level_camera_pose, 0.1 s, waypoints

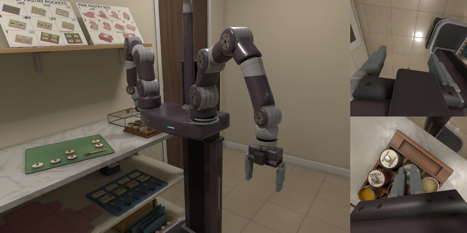R -182 452 1553, 43 90 2, 6 -1 -100, 12. L 272 444 737, 0 100 0, -71 0 71, 94. Base. Camera 542, -1 27 96, 100 4 0
R454613638543590502506499400012 L568611434500600500429500571094 B500500500

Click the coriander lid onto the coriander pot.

R455618638543590502506500400000
